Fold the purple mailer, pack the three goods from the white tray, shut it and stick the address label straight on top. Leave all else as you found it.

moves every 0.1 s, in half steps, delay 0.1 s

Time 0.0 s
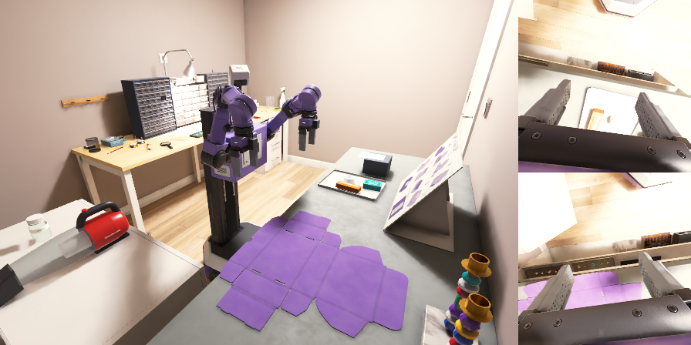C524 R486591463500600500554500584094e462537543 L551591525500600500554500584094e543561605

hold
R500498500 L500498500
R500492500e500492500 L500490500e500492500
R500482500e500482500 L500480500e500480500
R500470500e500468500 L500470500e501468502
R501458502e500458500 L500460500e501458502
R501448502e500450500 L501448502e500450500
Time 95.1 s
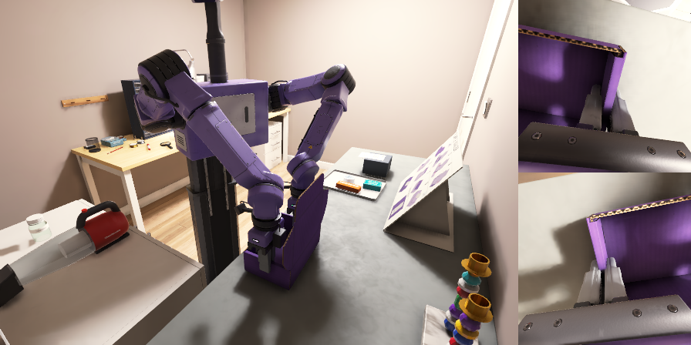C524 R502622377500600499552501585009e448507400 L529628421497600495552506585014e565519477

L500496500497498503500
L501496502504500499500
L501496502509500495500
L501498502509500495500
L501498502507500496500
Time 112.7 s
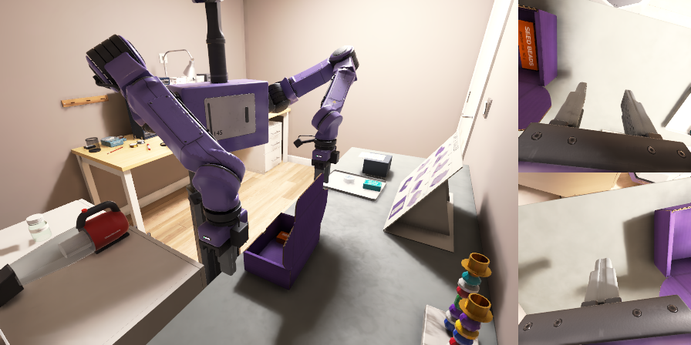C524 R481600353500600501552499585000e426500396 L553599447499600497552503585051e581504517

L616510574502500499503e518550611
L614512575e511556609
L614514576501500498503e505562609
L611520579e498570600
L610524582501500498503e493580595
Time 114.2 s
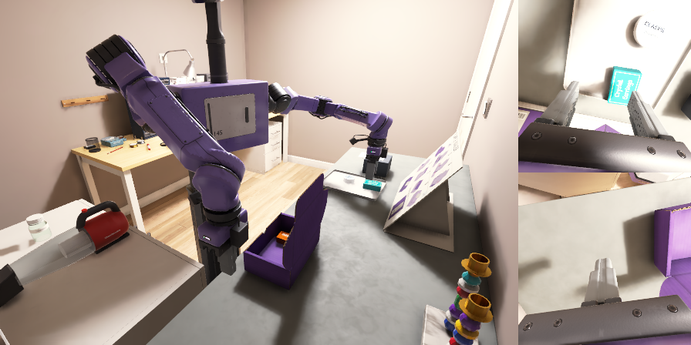C524 R481600352500600501552499585000e426500396 L615615496499600497552503585071e573555570

hold
hold
hold
hold
hold
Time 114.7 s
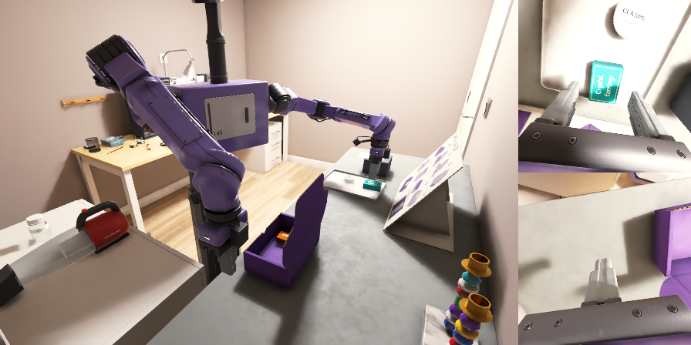C524 R481600352500600501552499585000e426500396 L619617500499600498552502585071e572558570

hold
L499500502
hold
hold
hold
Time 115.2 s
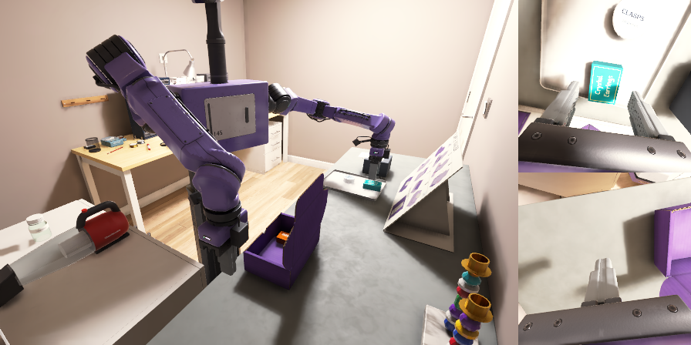C524 R481600352500600501552499585000e426500396 L619617501499600498552502585071e572558571

hold
L501518498500496500500
L500540494500494500500
L500564494e512484491
L501576496e514480490
L500560500
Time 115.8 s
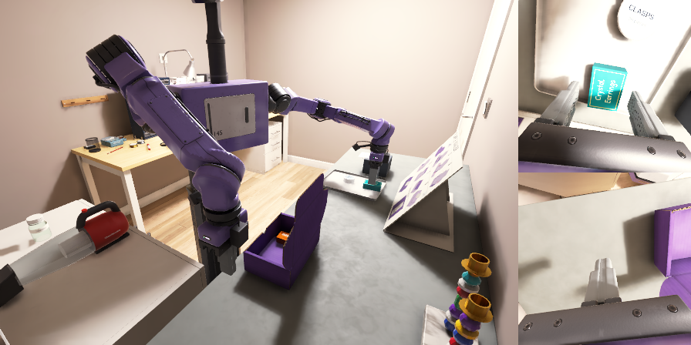C524 R481600352500600501552499585000e426500396 L619624500499600498550502587071e573557570

hold
hold
L500502500
hold
L500500500500500500467
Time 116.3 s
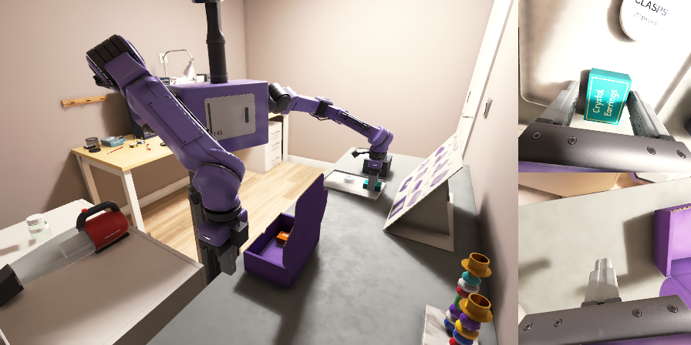C524 R481600353500600501552499585000e426500396 L619630500499600498550502587071e574555569

hold
hold
hold
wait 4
L488464495
L473432487
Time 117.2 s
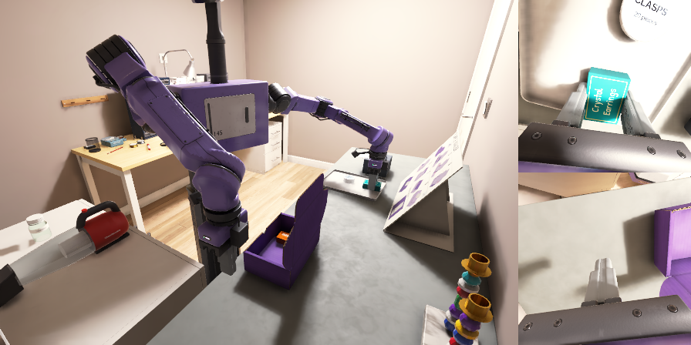C524 R481600352500600501552499585000e426500396 L619630500499600498550502587048e574555569

L443422472e488500516
L414440459e494498508
L395462448e501494502
L385476442e509482495
L382484439e519470486
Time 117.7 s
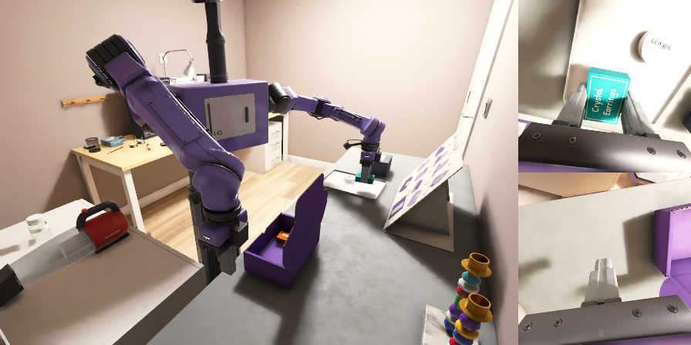C524 R481600353500600501552499585000e426500396 L606618493500600498550501587048e573555571

L379488438
L381488435499502502500
L382486433
L386484432
L389482429
